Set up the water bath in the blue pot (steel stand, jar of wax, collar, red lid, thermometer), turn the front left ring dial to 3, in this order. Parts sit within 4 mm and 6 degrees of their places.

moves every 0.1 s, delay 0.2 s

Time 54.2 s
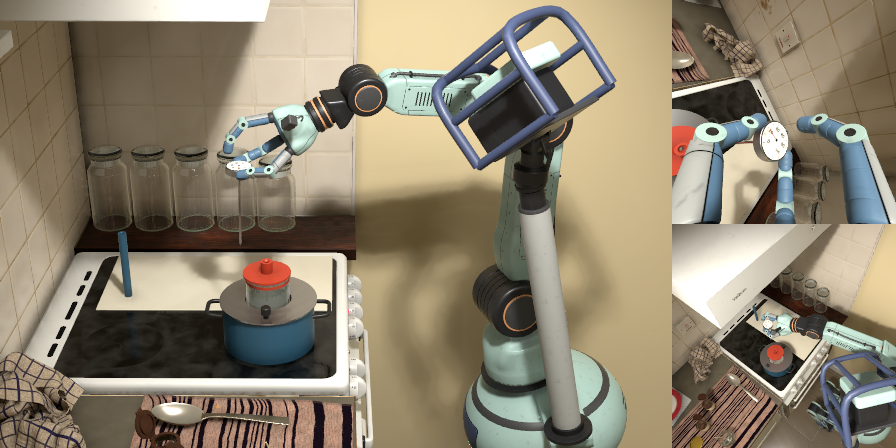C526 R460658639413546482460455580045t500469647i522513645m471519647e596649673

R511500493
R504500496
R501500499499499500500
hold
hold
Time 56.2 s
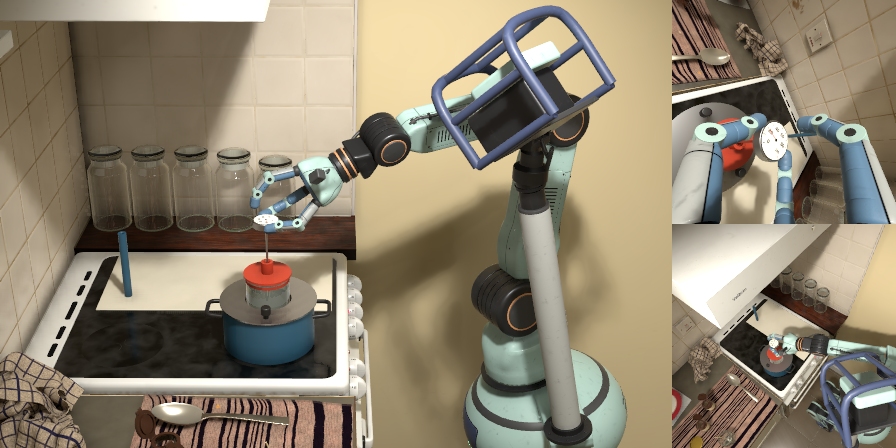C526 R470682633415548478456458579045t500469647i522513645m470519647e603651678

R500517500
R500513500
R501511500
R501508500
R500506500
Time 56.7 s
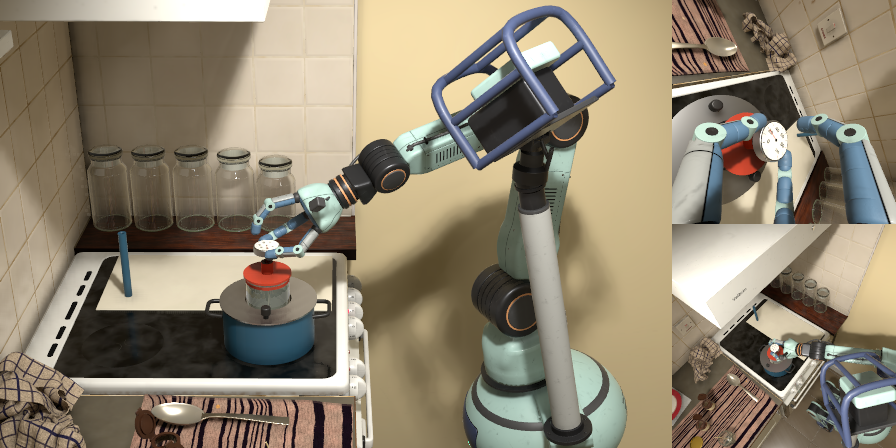C526 R470694633415548478456458579045t500469647i522513645m470519647e603650677

hold
hold
hold
hold
hold
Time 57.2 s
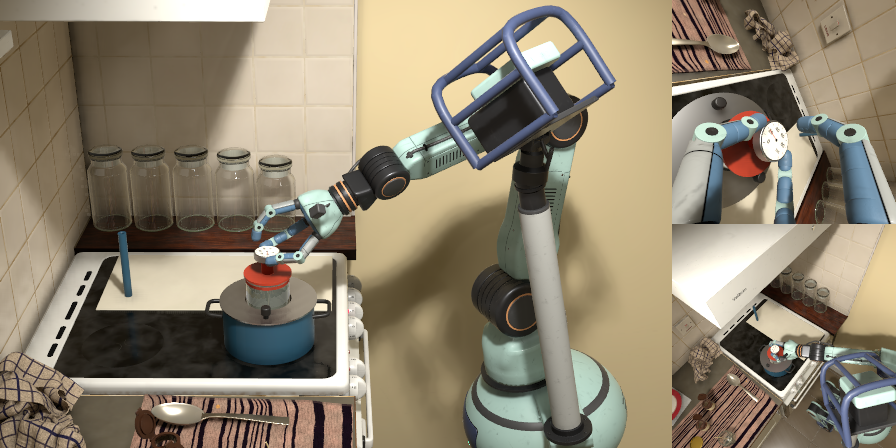C526 R470697633415548478456458579045t500469647i522513645m470519647e602650677

hold
hold
hold
hold
hold
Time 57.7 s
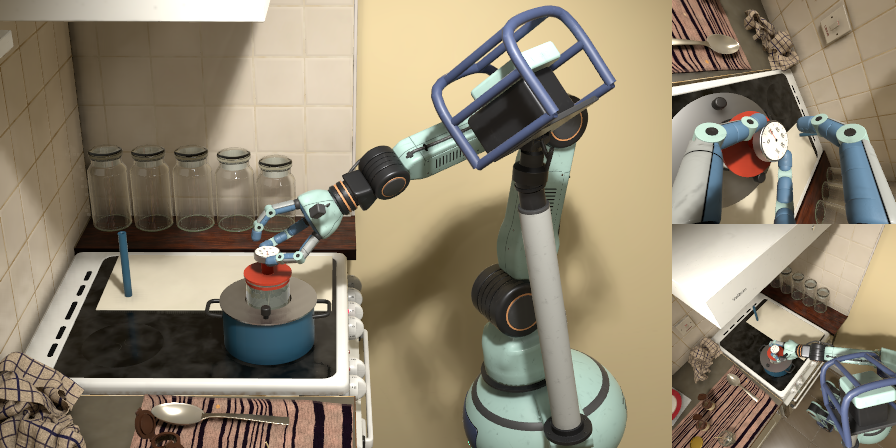C526 R470697633415548478456458579045t500469647i522513645m470519647e602650677

Rm506493498
Rt500503499m503496499
Rt500499500m499500500
Rt500497500i502501500m498501500
Rt500496500i504502500m496502500
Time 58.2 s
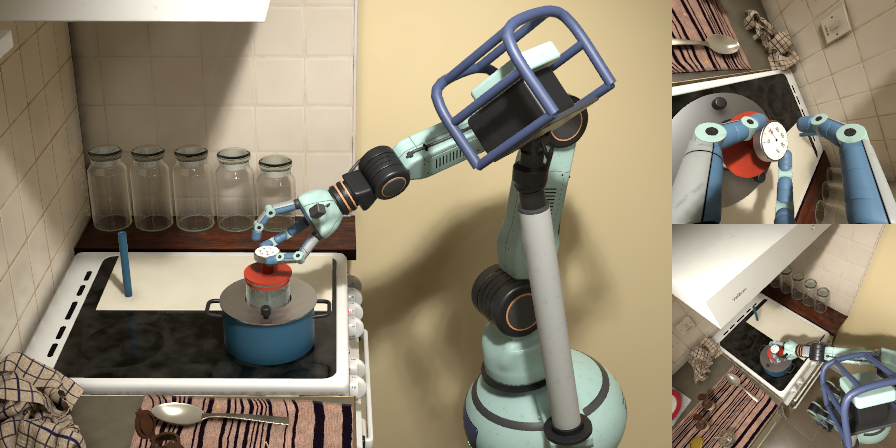C526 R470697633415548478456458579045t500469647i522513645m470519647e602650677

Rt500488500i513507501m490505500
Ri514508502m491504500
Rm495501500
Ri506504501m499499500
Ri503502500
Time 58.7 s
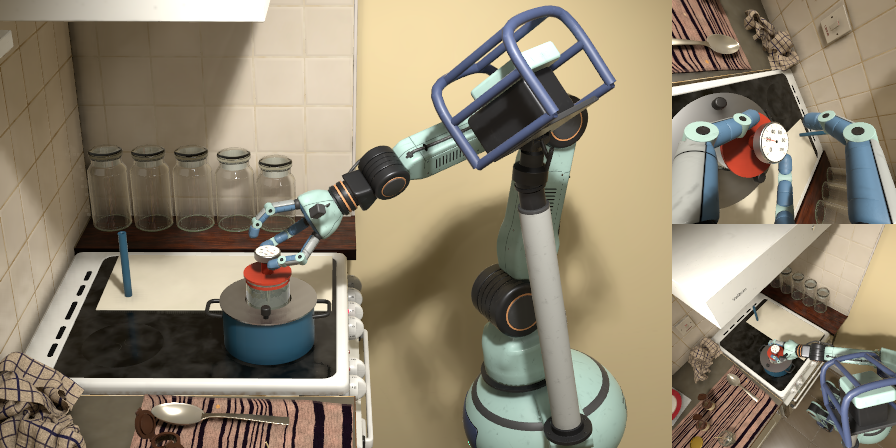C526 R470697633415548478456458579066t500458647i531518646m462523647e602650677

hold
hold
hold
hold
hold
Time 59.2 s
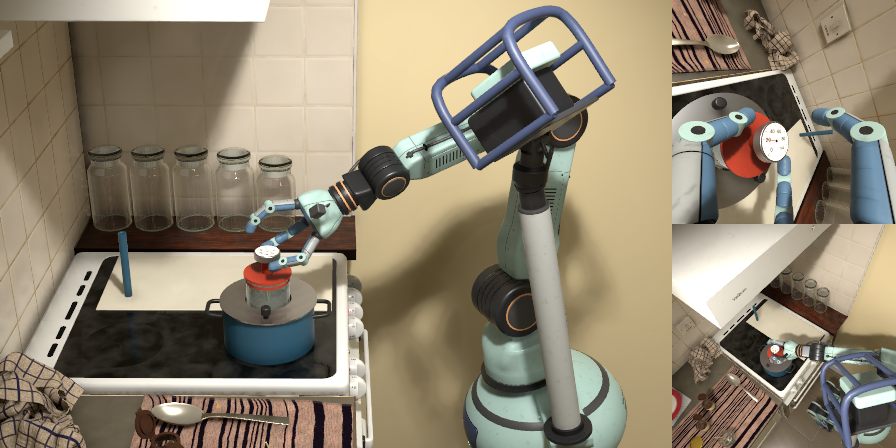C526 R470697633415548478456458579073t500455647i538522646m461523647e602650677

hold
hold
hold
hold
hold
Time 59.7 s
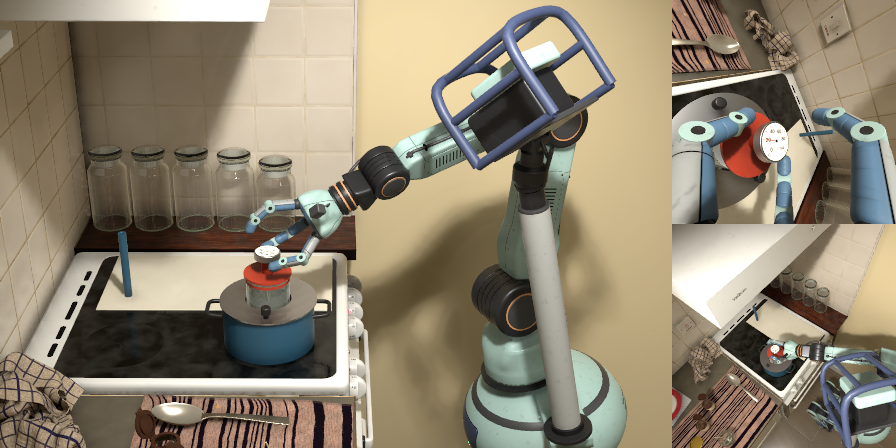C526 R470697633415548478456458579073t500455647i538522646m461523647e602650677

hold
hold
hold
hold
hold
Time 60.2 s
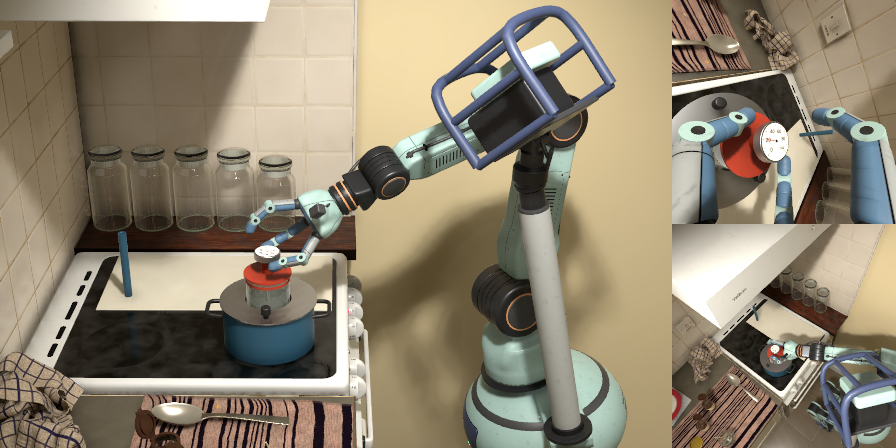C526 R470697633415548478456458579073t500455647i538522646m461523647e602650677

hold
hold
hold
R505495501
R510490503
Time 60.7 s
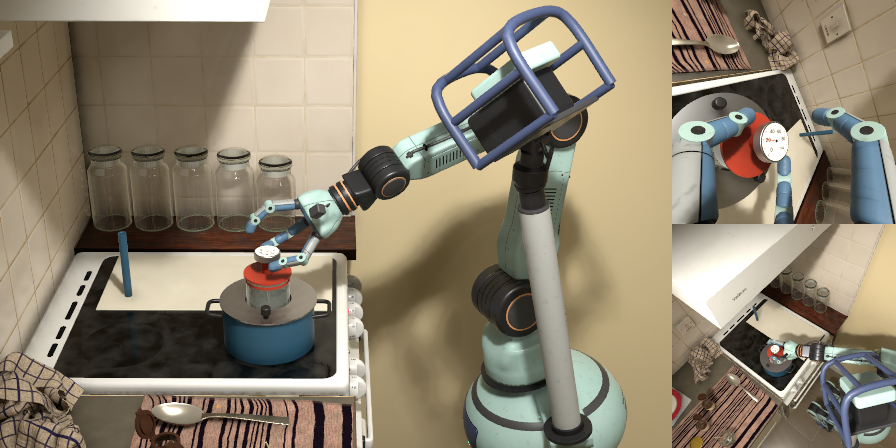C526 R470697633415548478456458579073t500455647i538522646m461523647e602650677

R516484504
R518481505
R515485504
R509490502
R504496500
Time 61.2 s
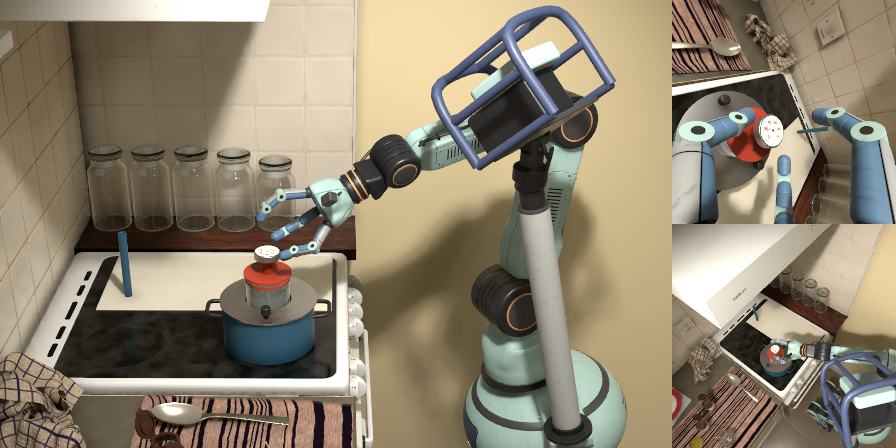C526 R476690635415548478456458579073t500455647i538522646m461523647e609652680

R501499500
hold
hold
B499500500
B494500500
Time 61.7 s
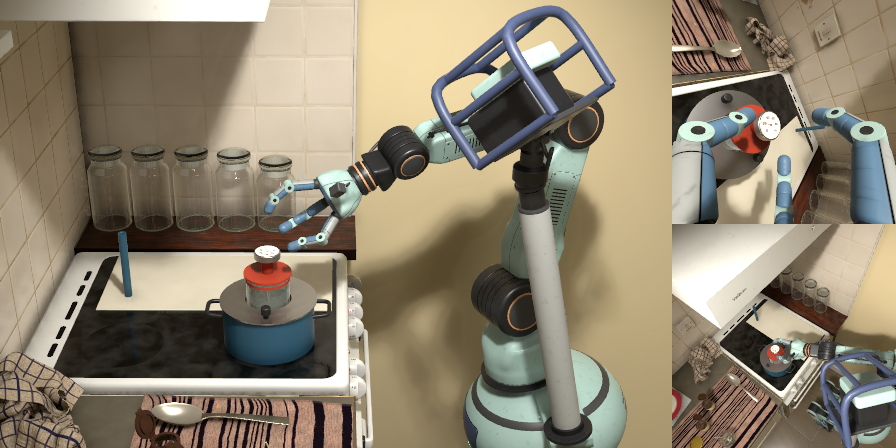C526 R478688635415548478456458579073t500455647i538522646m461523647e611653681

B484500500
B472500500
B461500500
B452500500
B445500500
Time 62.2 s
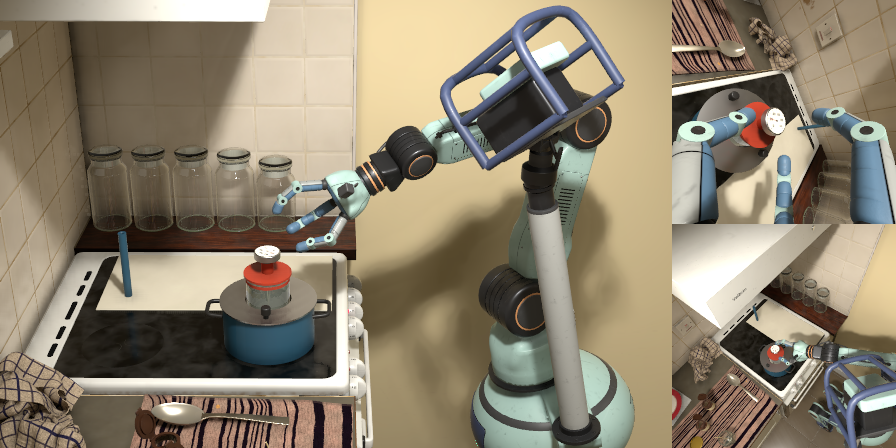C526 R484688635415548478455458579073t500455647i538522646m461523647e618653681

B439500499
B436500499
B435500500
B435500500
B438500500
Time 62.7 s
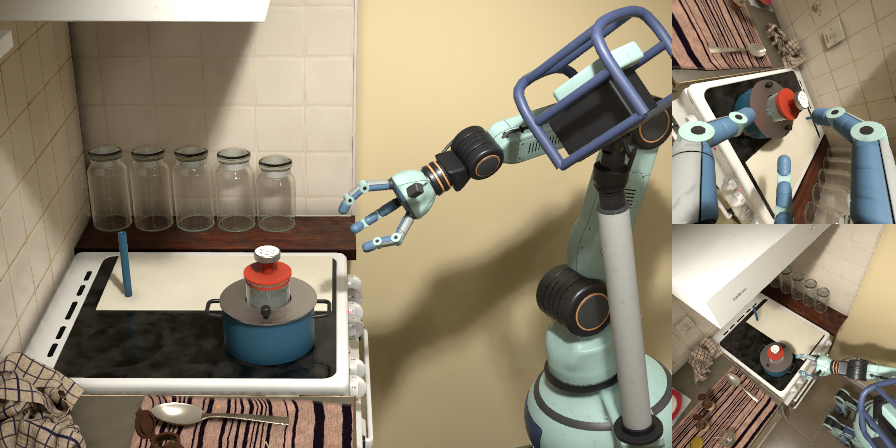C526 R515688636415548478456458579073t500455647i538522646m461523647e648653681

B442500500
B450500500
B458500499
B468500499
B478500500
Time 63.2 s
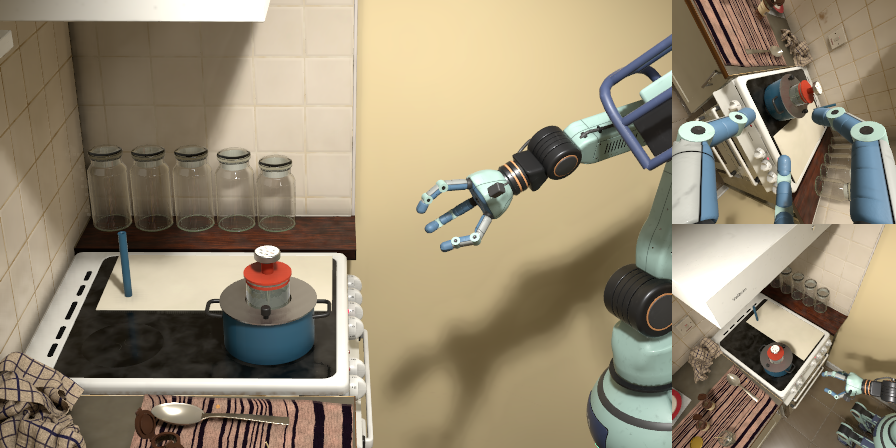C526 R548688636415548478456458579073t500455647i538522646m461523647e681653681

B490500500
hold
hold
hold
hold
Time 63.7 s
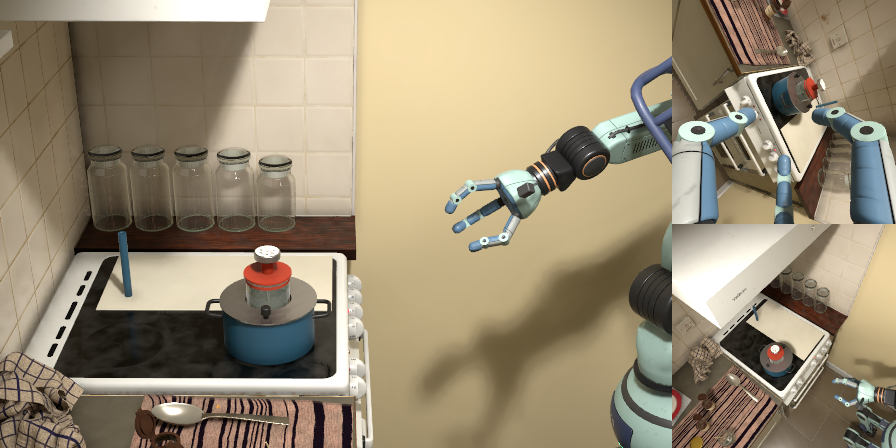C526 R558688636415548478456458579073t500455647i538522646m461523647e691653681

hold
hold
R497506504505498502500t500509500i493496501m507496500
R494514509512495505500t500512500i490494500m510494500
R491522514519493507500t500512500i490494500m511494500
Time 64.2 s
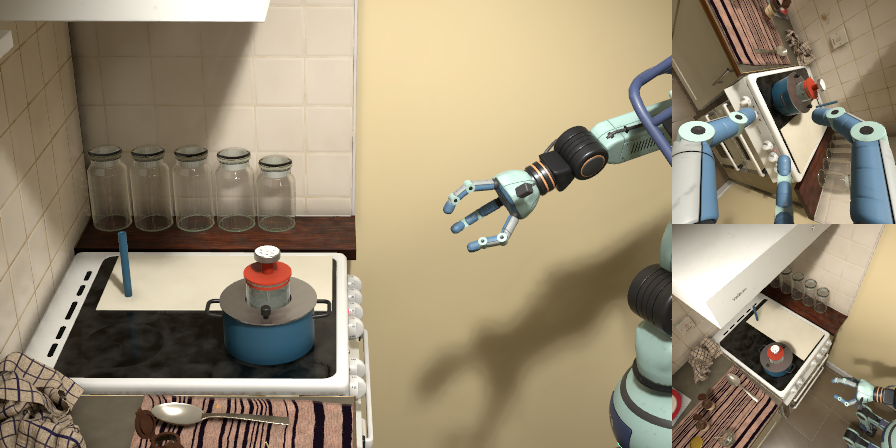C526 R558688636415548478456458579073t500455647i538522646m461523647e691653681

R488528518524491509500t500508500i490494500m510494500
R486530520526490510500t500504499i495497499m505497499
R486530521527490509500t500504500i497498500m504497500
R487531521527490509500t500504499i497498499m504498499
R487530520526491509500t500506499i493496498m507496498
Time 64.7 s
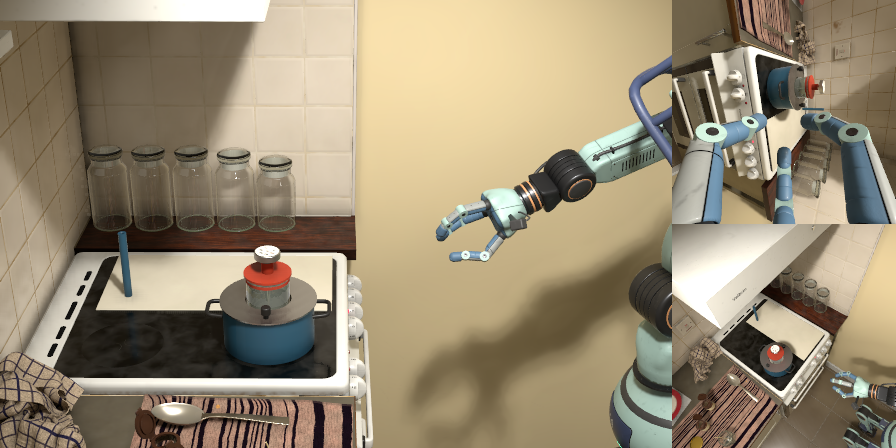C526 R552699643411543483455428552044t500470647i525515647m474515647e689651673

R487530521527492509500t500502499i498499499m503498499
R486530522528493508500t500499501i501501501m499501501
R487531522528492508500t500498501
R487530521527493508500
R487530520527493508500
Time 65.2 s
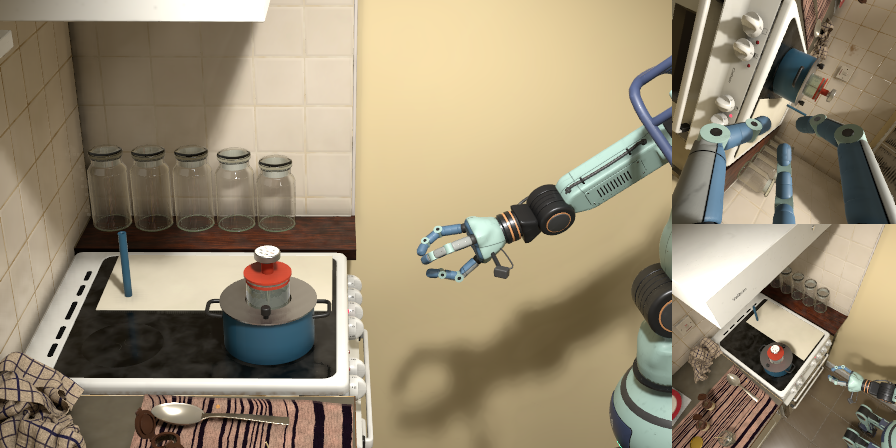C526 R545716654408536487464407501034t500474646i522512645m479512646e677649665

R487530520527494508500
R486531520527494508500
R487531520527495507500
R487531520528496507500
R487530519528496508500
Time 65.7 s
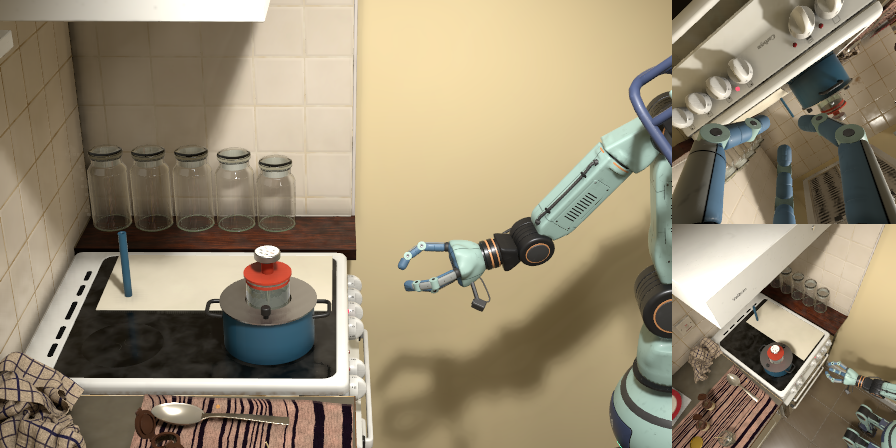C526 R537732665404527490481415452038t500473647i523514647m477514647e653649663

R487530519528497508500
R487531520529498508500
R487531520529498509500
R487531519529499509500
R487530518529500509500
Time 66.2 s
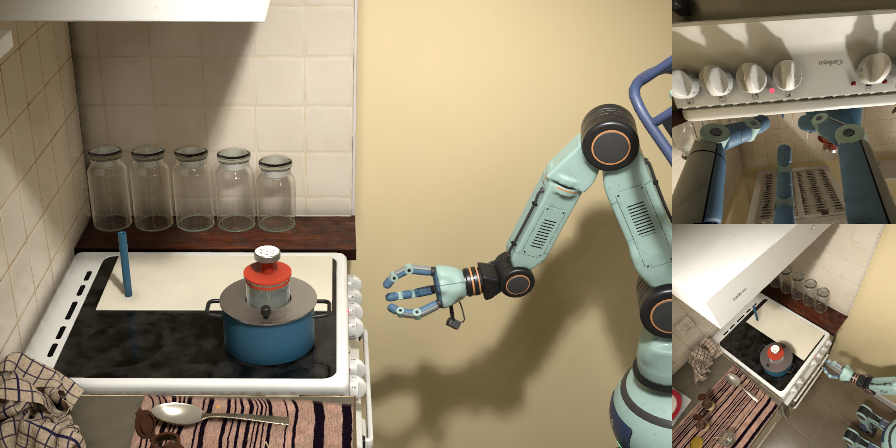C526 R530748676402517495496449414038t500473647i523514647m477514647e625659668

R489527516526501509500
R492520513520501507500
R495513508513501505500
R498505503506501503500
hold
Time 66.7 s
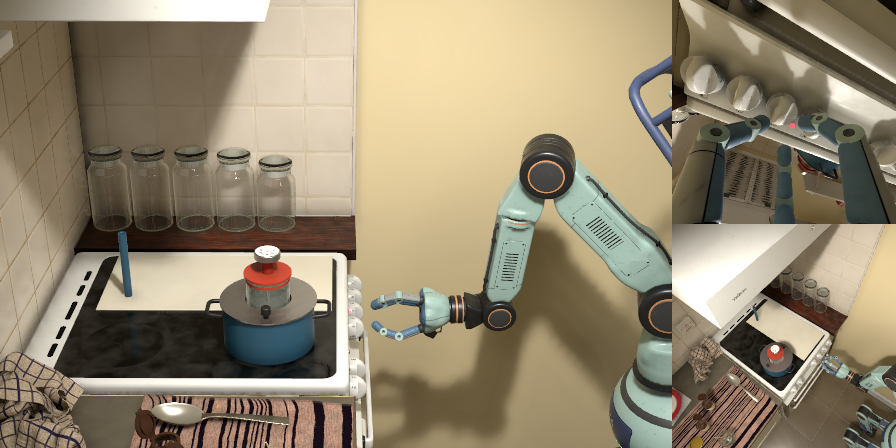C526 R523762685400502499501495400038t500473647i523514647m477514647e602676677

R500500500
hold
hold
hold
R499500500
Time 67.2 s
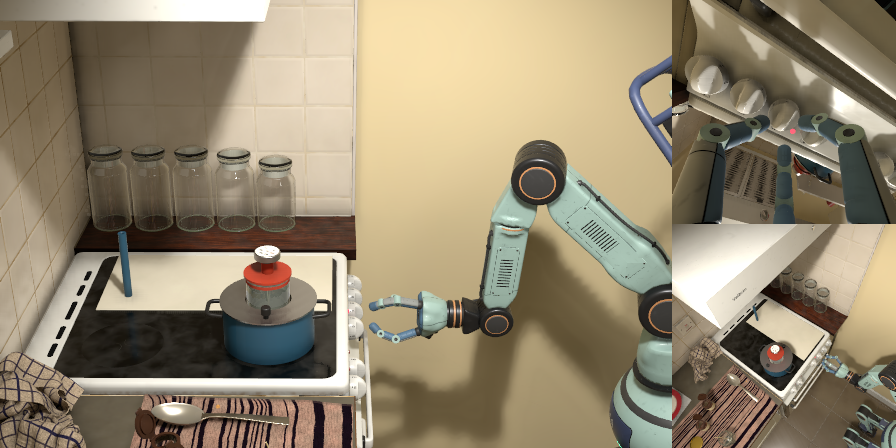C526 R523764686400500500500500400038t500473647i523514647m477514647e599679677

hold
hold
hold
R496500499t500503499i497498499m504497499
R491500498t500510497i488493495m512492495
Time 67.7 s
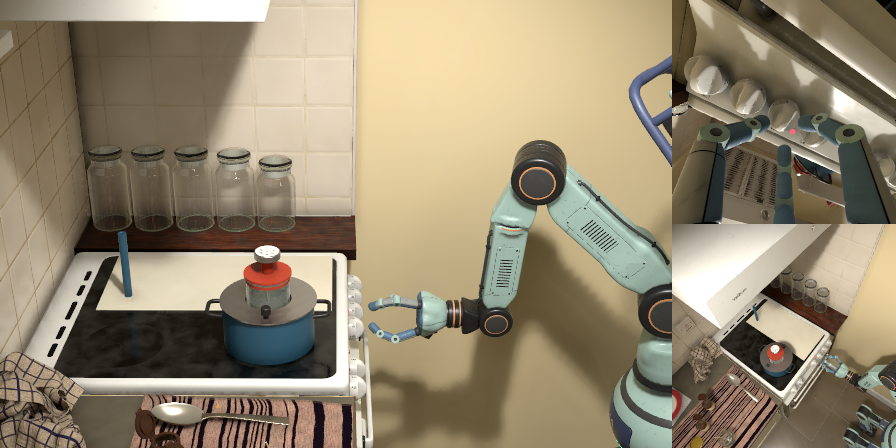C526 R523764686400500500500500400038t500473647i523514647m477514647e599679677

R487500498t500503499i496497498m505497498
R486500498t500510496i488493494m513493494
R488500499t500500501i500500501m500500501
R492500499t500506498i493496497m507496497
Rt500495503i507504505m491505504
